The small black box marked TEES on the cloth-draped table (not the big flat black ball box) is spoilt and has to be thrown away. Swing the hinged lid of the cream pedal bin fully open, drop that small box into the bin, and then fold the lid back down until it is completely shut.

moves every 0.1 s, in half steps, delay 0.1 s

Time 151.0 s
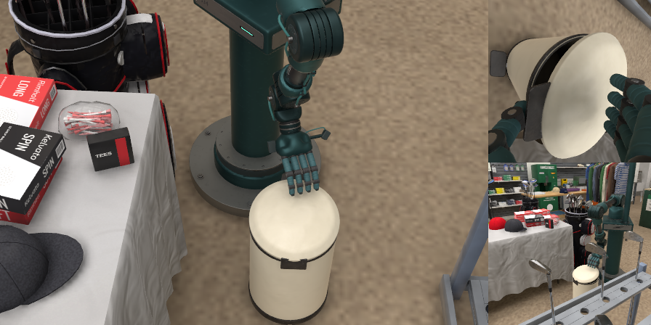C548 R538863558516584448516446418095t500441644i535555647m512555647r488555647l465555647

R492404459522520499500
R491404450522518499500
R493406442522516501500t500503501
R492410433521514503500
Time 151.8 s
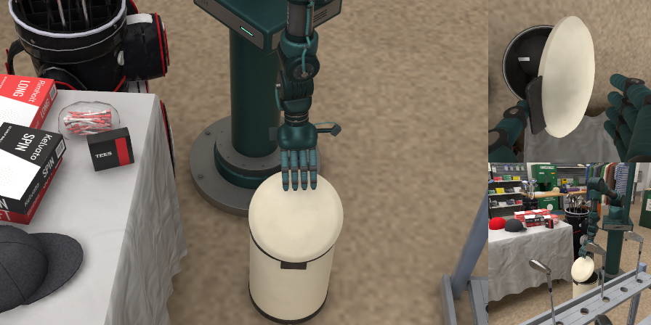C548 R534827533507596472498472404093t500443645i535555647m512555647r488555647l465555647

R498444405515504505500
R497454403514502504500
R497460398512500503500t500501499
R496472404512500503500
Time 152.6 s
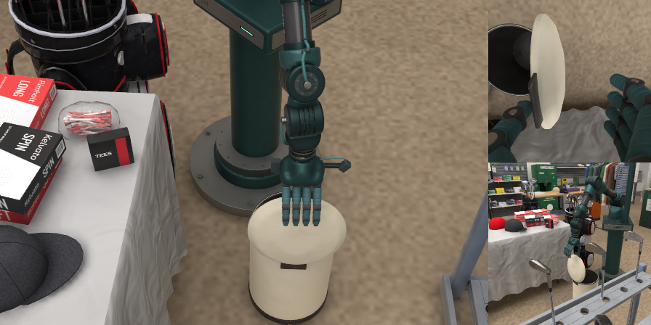C548 R533814498502599487496487401093t500444644i535555647m512555647r488555647l465555647

R498500460
R500500471502500501500
R500502480
R501502483
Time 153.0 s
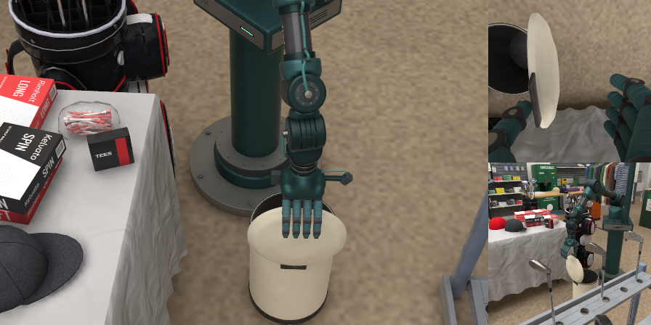C548 R533814490501599490496490401093t500443644i535555647m512555647r488555647l465555647

R500502485
R500500491
hold
hold
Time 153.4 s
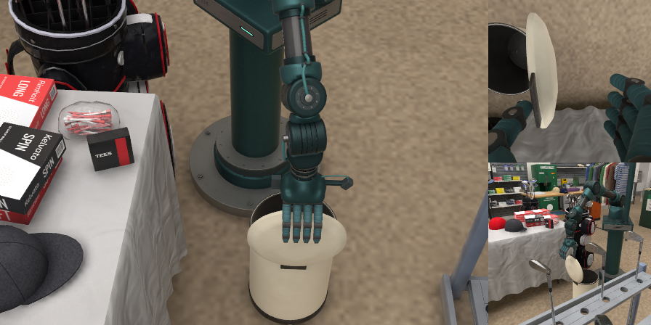C548 R532814488501599490496490401093t500443644i535555647m512555647r488555647l465555647

hold
R500478504t500502501i500499500m500499500r500499500l500499500
R500454511t500506501i500495500m500495500r500495500l500495500
R494430515500498500500t500509500i500492500m500492500r500492500l500492500
R485418515502496501500t500511500i500489500m500489500r500489500l500489500
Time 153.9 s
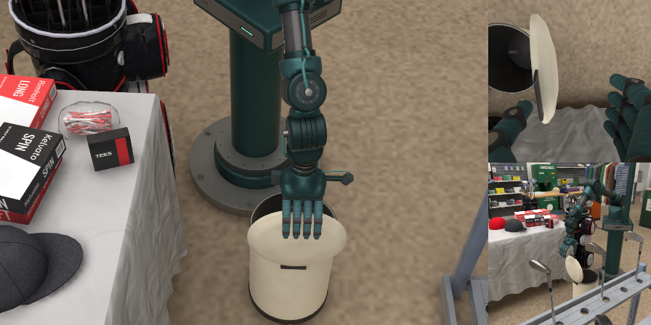C548 R532808489501599489496489401088t500445645i535552647m512552647r488552647l465552647

R471404511504494500500i500489500m500489500r500489500l500489500
R459400508504492500500t500507500i500489500m500489500r500489500l500489500
R451396507504492502500t500506500i500495500m500495500r500495500l500495500
R451398507504492502500t500507500i500495500m500495500r500495500l500495500
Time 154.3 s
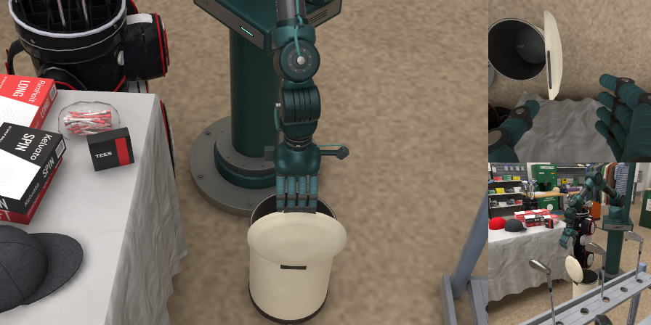C548 R527791491502600491500491400069t500453645i535541647m512541647r488541647l465541647

R451400507504492502500t500507500
R449400506504490502500t500504500i500495500m500495500r500495500l500495500
R448402508504490502500t500501500i500499500m500499500r500499500l500499500
R440404506504492500500t500503500
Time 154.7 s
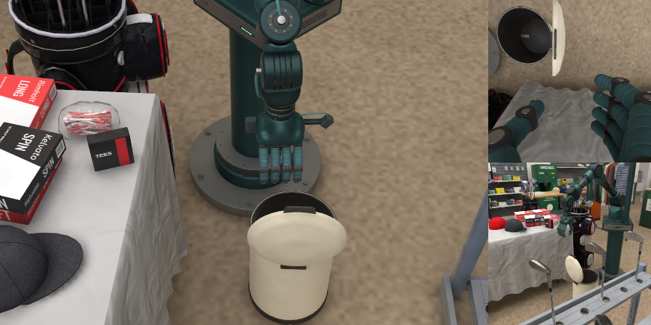C548 R516767493501600493508493401058t500459645i535535647m512535647r488535647l465535647

R433410508504492500500
R426418509504490502500
R418428512504490502500
R407436512504492502500
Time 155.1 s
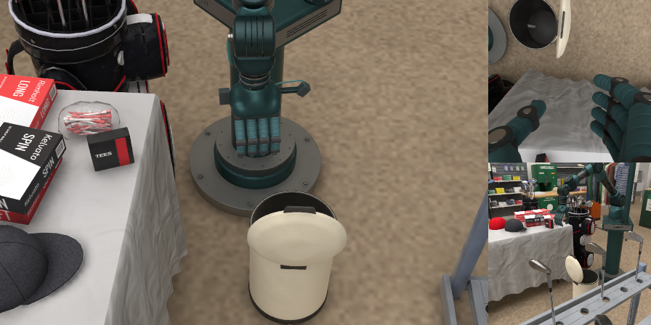C548 R504751495501600495513495401057t500461645i535536647m512536647r488536647l465536647

R403450512504492502500
R398458512502492501500
R391470513502492501500
R389480514502492501500
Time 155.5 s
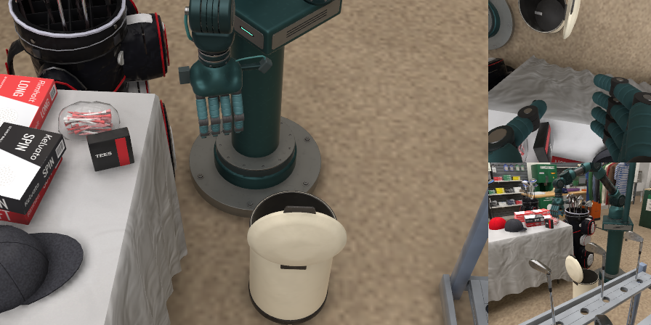C548 R484740497501600497519496402056t500461645i535536647m512536647r488536647l465536647

R391492515504494502500
R389498514504494502500
R389502514502494501500
R389502514501494503500
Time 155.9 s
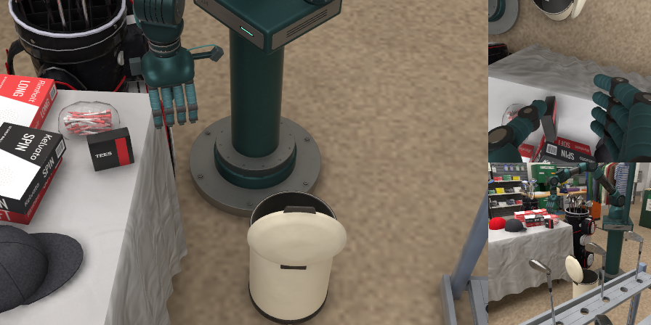C548 R461737501501600499524498403056t500461645i535536647m512536647r488536647l465536647

R389506514501494503500
R393514514502494501500
R406532511502496501500
R428552510
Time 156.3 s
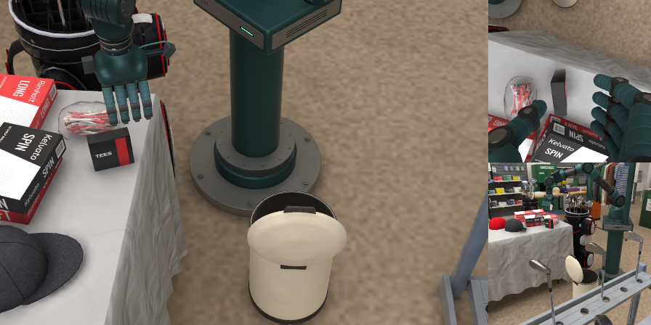C548 R435739504501600499529499404056t500461645i535536647m512536647r488536647l465536647

R456562507502498501500
R479558504
R494536499
hold
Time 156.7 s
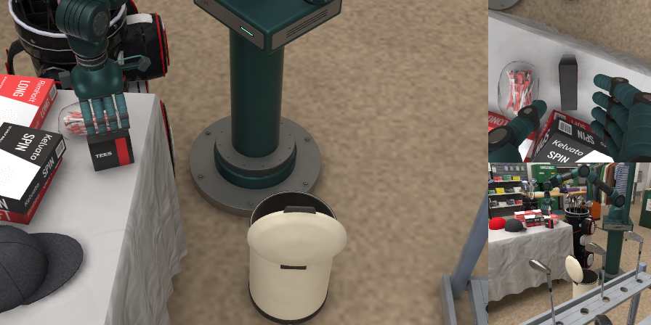C548 R428750505501600501530500405056t500461645i535536647m512536647r488536647l465536647

R500500500
hold
hold
R499516502t500504500i500496500m500496500r500496500l500496500
R499534502t500505500i500495500m500495500r500495500l500495500
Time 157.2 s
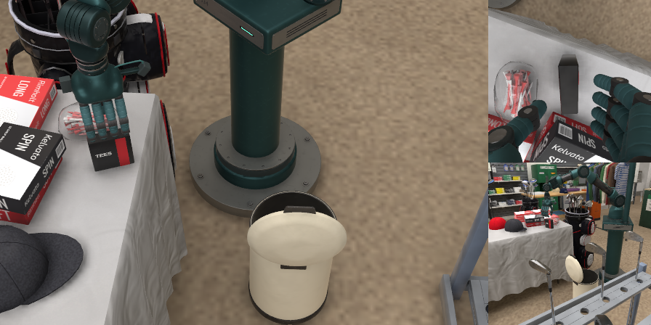C548 R427751505500600500530500405056t500461645i535536647m512536647r488536647l465536647

R499552502t500501500i500499500m500499500r500499500l500499500
R499556502t500508498i500497499m500497499r500497499l500497499
R499552502t500502500i500498500m500498500r500498500l500498500
R499540502t500504499i500498500m500498500r500498500l500498500
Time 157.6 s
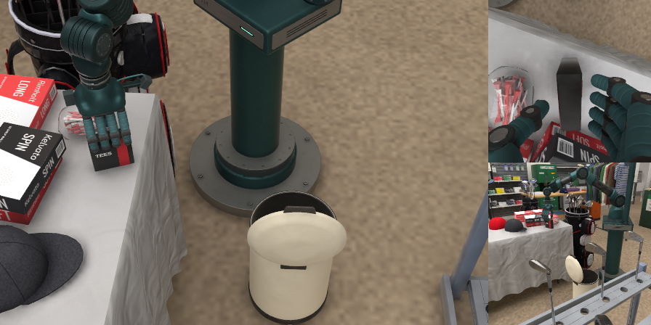C548 R427763506500600501530501405047t500467644i535532646m512532646r488532646l465532646

R500524500497498501500t500510498i500495499m500495499r500495499l500495499
Rt500500501i500499500m500499500r500499500l500499500
Ri500501500m500501500r500501500l500501500
Rt500496501
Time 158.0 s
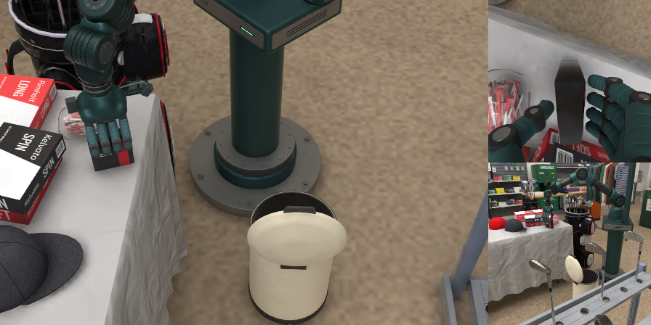C548 R427766506500600500531500405044t500468645i535530646m512530646r488530646l465530646

hold
Rt500504500i500496500m500496500r500496500l500496500
Rt500505500
Ri500496500m500496500r500496500l500496500
Rt500505500i500496500m500496500r500496500l500496500
Rt500505500i500496500m500496500r500496500l500496500
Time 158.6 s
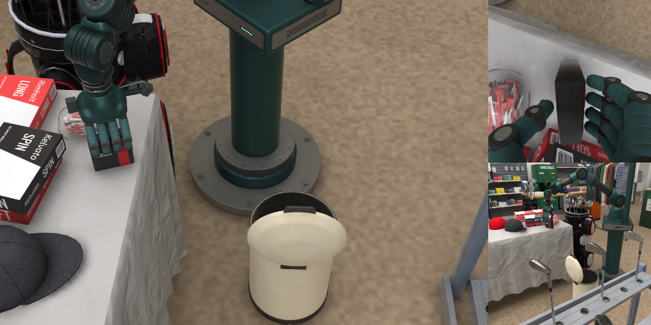C548 R427766506500600500531500405038t500471645i535527646m512527646r488527646l465527646

Rt500505500i500496500m500496500r500496500l500496500
Rt500505500i500496500m500496500r500496500l500496500
Rt500505500i500496500m500496500r500496500l500496500
Rt500501500i500496500m500496500r500496500l500496500
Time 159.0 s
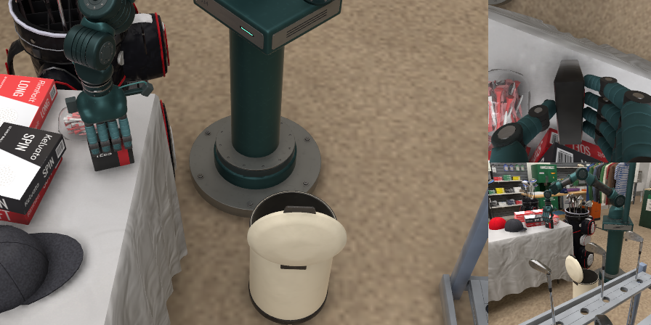C548 R427766506500600500531500405028t500476645i535522646m512522646r488522646l465522646

Rt500501499i500501500m500501500r500501500l500501500
Rt500506498i500499500m500499500r500499500l500499500
Rt500512496i500498499m500498499r500498499l500498499
Rt500514496i500495499m500495499r500495499l500495499
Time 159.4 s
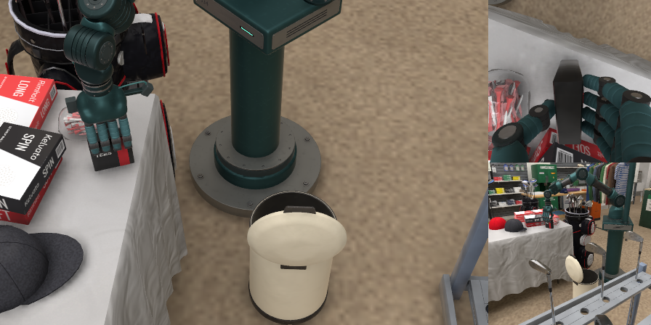C548 R427766506500600500531500405027t500476644i535522647m512522647r488522647l465522647

hold
R500490500i500494498m500494498r500494498
R500474500l500494498
R500454500
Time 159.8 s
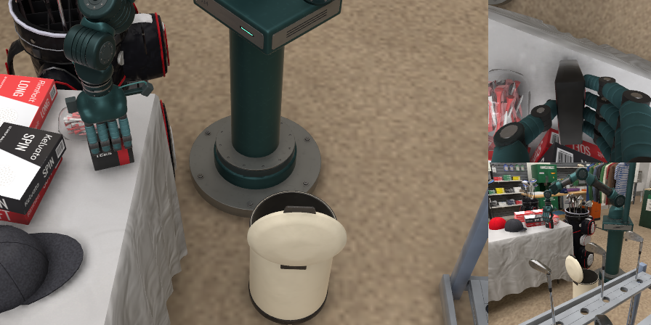C548 R427765506500600500531500405025t500478644i535522647m512522647r488522647l465522647

R500440500i500495499m500495499r500495499
R500428500
R501420498
R501418498
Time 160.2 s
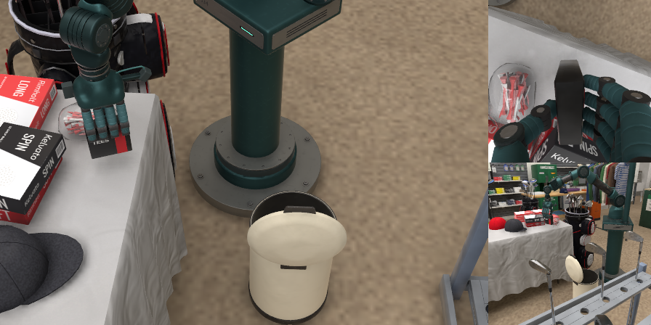C548 R427752506500600499531499405025t500478644i535522646m512521646r488521646l465521646

R500426500
R500446500
R498472499
hold
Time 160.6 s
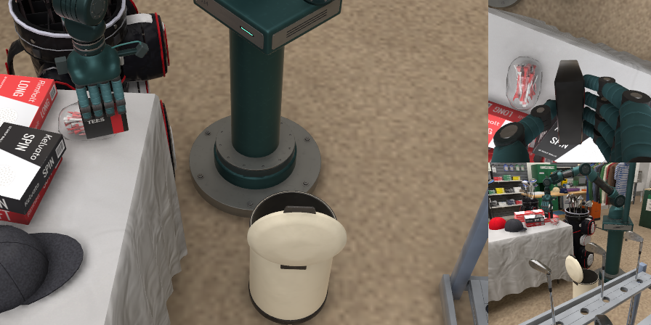C548 R427738505500600499531499405025t500478644i535522646m512521646r488521646l465521646

hold
hold
R526500509500502500500
R557500521500504500500
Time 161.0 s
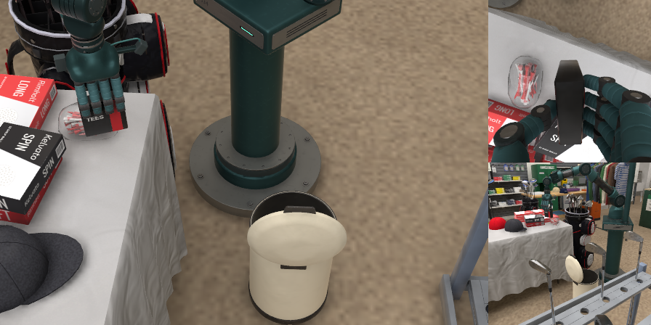C548 R429738506500600500530500405025t500478644i535522646m512521646r488521646l465521646

R586500529500506500500
R598502535500506500500
R608504539498506499500
R606508538499506497500
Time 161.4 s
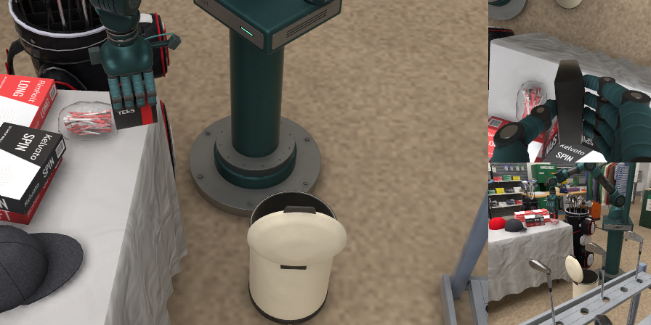C548 R445739512500600499527499404025t500478644i535522646m512521646r488521646l465521646

R608514539501506498500
R606520538501506498500
R606524538498506499500
R604528537498506499500
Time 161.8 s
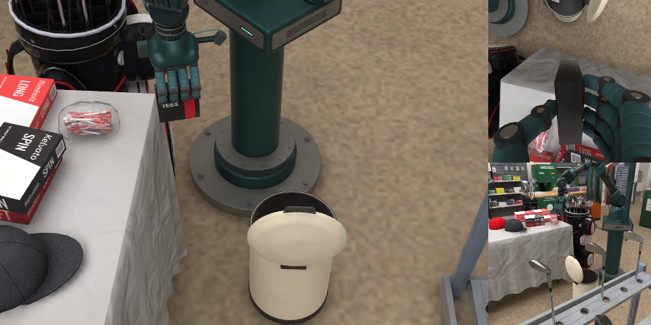C548 R470743521500600498522498402025t500478644i535522646m512521646r488521646l465521646

R605534535498506499500
R603542534501508498500
R599548533501508498500
R596554531499506497500
